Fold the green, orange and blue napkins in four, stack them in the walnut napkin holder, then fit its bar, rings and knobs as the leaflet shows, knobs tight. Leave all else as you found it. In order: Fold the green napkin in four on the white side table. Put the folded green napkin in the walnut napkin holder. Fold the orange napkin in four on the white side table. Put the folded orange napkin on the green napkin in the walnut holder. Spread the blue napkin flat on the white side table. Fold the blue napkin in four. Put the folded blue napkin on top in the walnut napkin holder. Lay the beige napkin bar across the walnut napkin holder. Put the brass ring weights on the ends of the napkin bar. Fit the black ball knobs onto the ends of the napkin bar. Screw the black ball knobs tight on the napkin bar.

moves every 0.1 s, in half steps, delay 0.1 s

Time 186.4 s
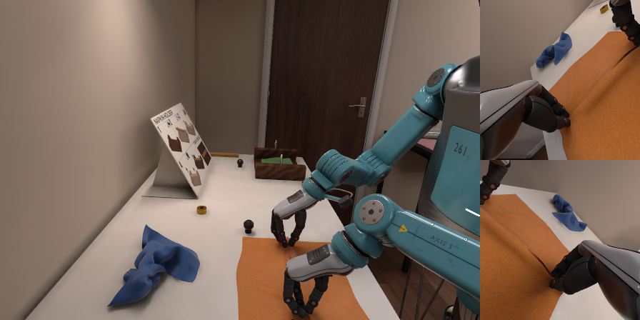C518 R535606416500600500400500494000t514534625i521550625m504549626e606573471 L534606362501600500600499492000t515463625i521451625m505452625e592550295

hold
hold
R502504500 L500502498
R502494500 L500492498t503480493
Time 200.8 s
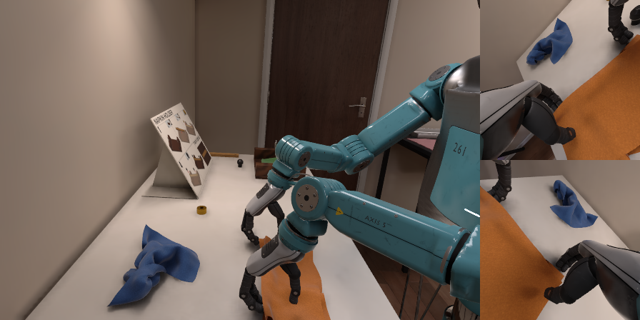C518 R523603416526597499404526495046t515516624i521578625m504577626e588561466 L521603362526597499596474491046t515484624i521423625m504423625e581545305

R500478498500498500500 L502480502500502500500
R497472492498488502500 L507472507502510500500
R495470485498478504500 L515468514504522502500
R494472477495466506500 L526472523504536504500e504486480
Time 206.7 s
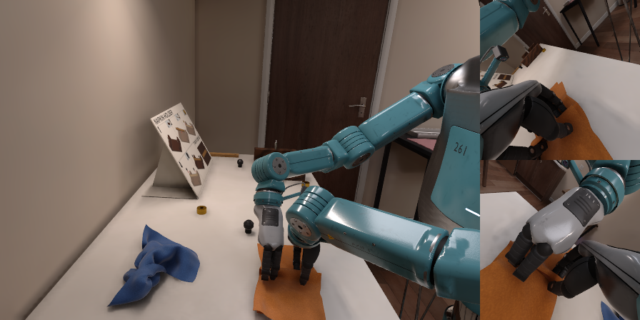C518 R521606387500600500489500401014t515528625i521557626m504558626e580552450 L539606387499600500489500401019t515474624i521438625m504442625e580547311

Rt500503499i500492499m500494500 Lt500495500i500503501m500505500
Ri500492498m500494500 Lt501495500m500505500
Ri500493498m500494500 L500510498t501495500i500503501m500505500
Rm500494499 Lt501495500i500505500m500505500
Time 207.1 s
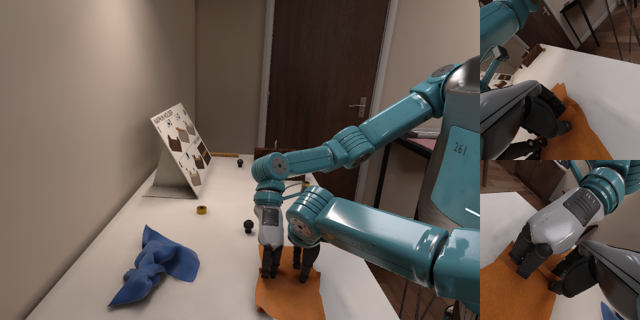C518 R521606387500600500489500401007t515529625i521550626m504552626e580552450 L539606387499600501489500401011t515470624i521442625m504446625e580547311

Rt500505499i500498499m500499499 Lt500495500i500505500m500505500
Rt501512498i499495498m500498499 Lt500495500i500505500m500505500
Rt501518495i499491496m500497498 Lt500494500i500505500m500502500
Rt502521494i499490496m500494498 Lt500498500i500505500m500499500
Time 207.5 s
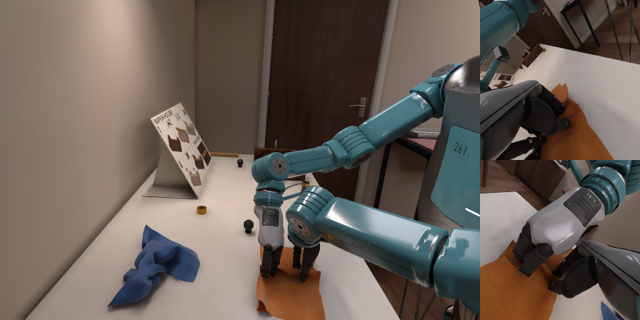C518 R522606387500600500489500401003t515530625i521546624m504550625e580552450 L539606387499600501489501401004t515467625i521447626m504451626e580547311

Rt502521494 Lt500498499i500506498
Lt501490497m501504499
R499512506 Lt501484495i500507497m501507498
Rt501520494m501494498 Lt502477493i499509496m501509497
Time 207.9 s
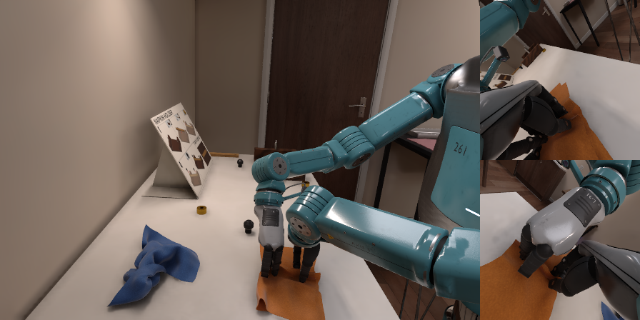C518 R522606387500600500489499401000t516532625i524545624m504549625e580552450 L539606387499600501489500401002t515468625i521452625m504450626e580547311

Rm501494497 L500512496
hold
Rt501520493m501493497 Lt503476492m500508496
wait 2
Li499509496
R500510504 L500510496
R500504504 L500504496
R500492502 L500492498
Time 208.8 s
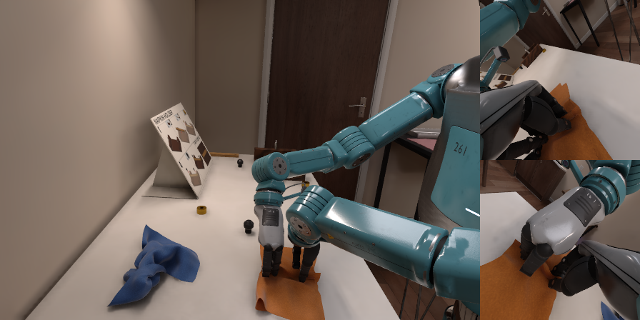C518 R522606387499600499489499401000t516532625i524546624m505549625e580552450 L539606387499600501489501401001t514468625i519453624m503452626e580547311

R500476500 L500476500
R500462498 L500462502i501511495
R498456498 L502456502
R498460498 L500460504
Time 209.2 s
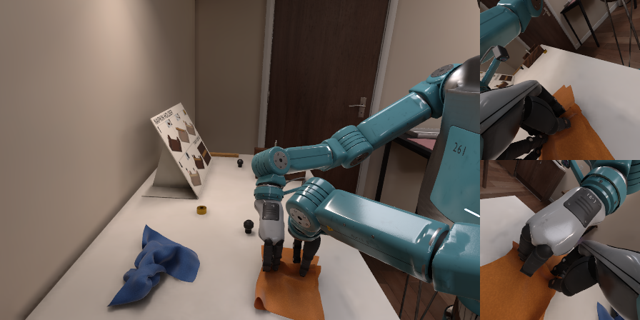C518 R522601387500600500489500401000t516533625i524546624m505549626e579551451 L539601387500600500489500401000t514466625i519450625m503451626e579545310

R500472498 L500472502
R500484498 L502484502
L500492500
L500498500
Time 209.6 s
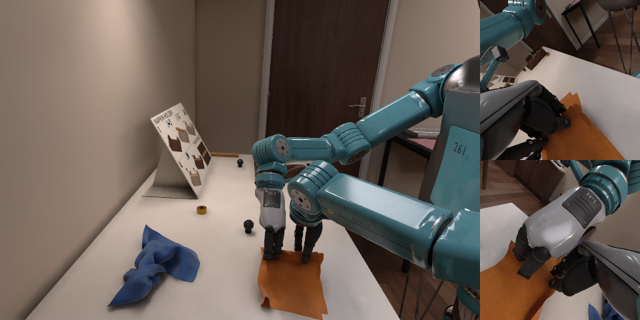C518 R522595386500600500489500401000t516533625i524546624m505549626e578550452 L539595388500600500490500401000t515466625i522450625m503451626e578543309

R500500500
hold
hold
R498490500 L500490500
R498478500 L500478500
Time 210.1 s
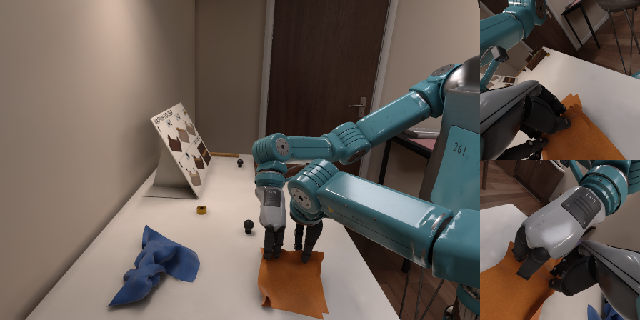C518 R522594386500600500489500401000t516533625i524546624m505549626e578550452 L539594388500600500489500401000t515466625i522450625m503451626e578543309

R500458500e489484511 L500458500
R500442500500502500500 L500442498498502500500
R494428499498506500500 L497426494498506500500e482458494
R490422499496512500500 L493420489496512500500
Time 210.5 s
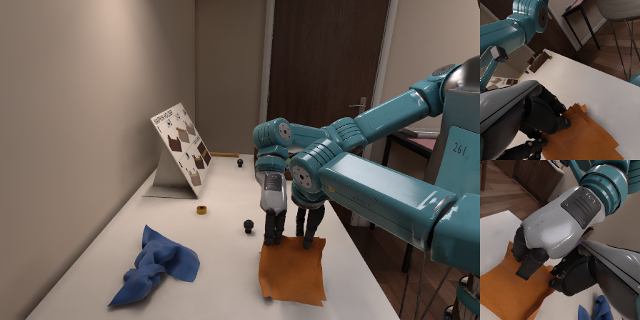C518 R521582386500600499487499401000t516533625i524546624m505549626e575546454 L539582387500600499488499401000t515466625i522450625m503451626e576537308

R484420496492524501500 L486420481492524501500
R480424494488534503500 L480424474488534503500
R475430491485542505500 L473432465485542505500
R473438489483546506500 L470438461483546506500t502479493
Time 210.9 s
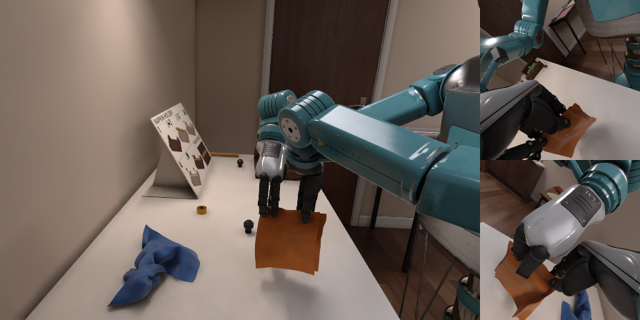C518 R518567385497600493469492405000t516533625i524546624m505549626e574543456 L536567382497600493469493405000t515466625i522450625m503451626e572529310

R475446488483550508500 L466444456483550508500
R475452488485552511500 L464450456483552508500
R477460488485552513500 L464458458483550510500
R479466486487550513500 L464464460485550513500
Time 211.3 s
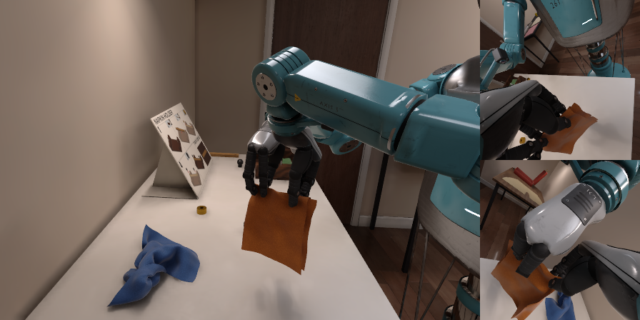C518 R511555381484597484435477428000t516533625i524546624m505549626e575545457 L527555372485598484435478427000t515465625i522450625m503451626e567515319

R483474486489544513500 L467474463487546513500
R485480486491538511500 L471480467489538511500
R491488491493528509500 L478488476493528509500
R494494495495518506500 L485492485495518506500
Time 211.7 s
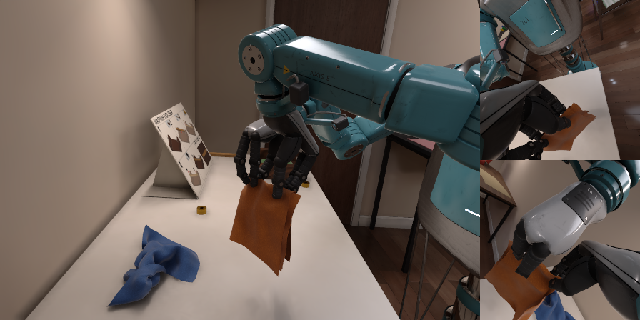C518 R508550379473595483420468449000t516533625i524546624m505549626e576546453 L520550366473595483420469449000t515465625i522450625m503451627e566510323

R496498498498510504500 L493496493498508504500
hold
hold
hold
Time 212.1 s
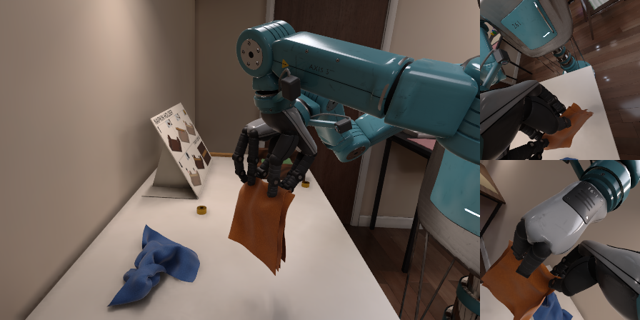C518 R507549378470594483418465455000t516533625i524546624m505549626e577547451 L519549364470594484418466454000t515465625i522450625m503451627e566509324

hold
hold
hold
L500500498
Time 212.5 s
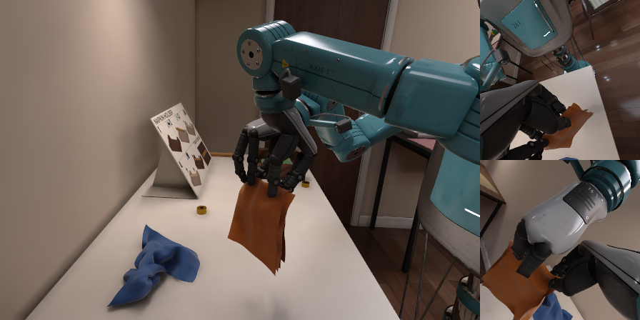C518 R507549378470594483418465455000t516533625i524546624m505549626e577547451 L519550364470594483418466454000t515465625i522450625m503451627e566509324

hold
B501497498
B502491494
B504483489
B507475484
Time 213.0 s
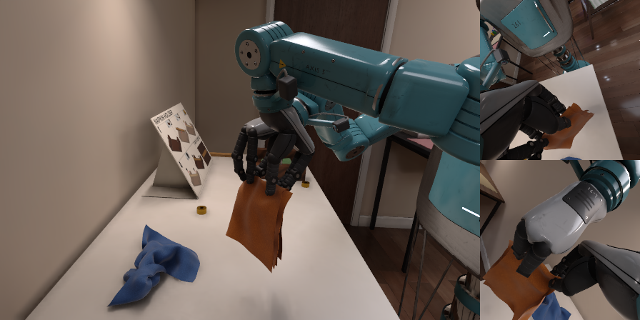C518 R506549384470594484417465456000t516533625i524546624m505549626e577547456 L518550370470594484417466455000t515465625i522450625m503450627e564509329

B509467479
B510460474
B511454469
B513448465
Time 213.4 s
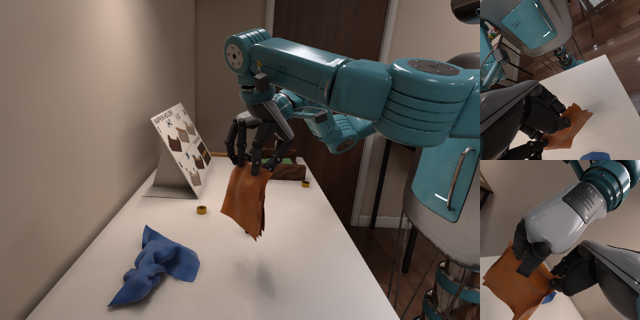C518 R502549409469594485414465462000t516533625i524546624m505549626e577547472 L513550394469594486414466461000t515465625i522450625m503450627e557509346

B514443463
L500500502 B515439460
B515436458
B515434457
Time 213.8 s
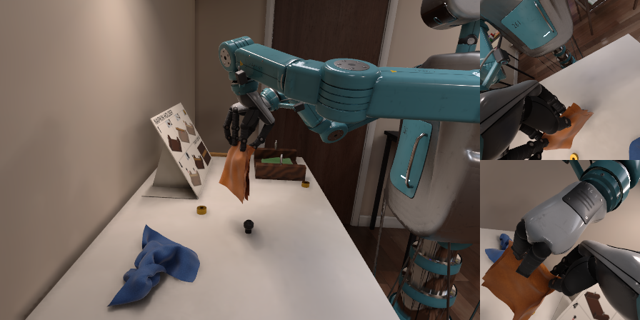C518 R499549459467594490410465474000t516533625i524546624m505549626e583547515 L508550443468594490410466473000t516465625i522450625m503451627e545509393

B515433456
B516433456
B516435457
B515437459
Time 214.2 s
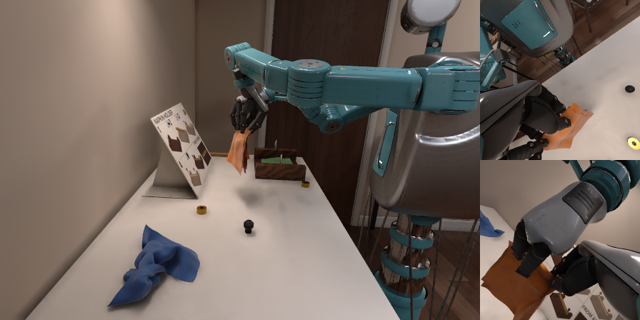C518 R503549504466594494408465484000t516533625i524546624m505549626e591548545 L509550487467594494407466484000t516465625i522450625m503451627e540509427

B514441461
B513445464
B512450467
L498500496500500500500 B511456471
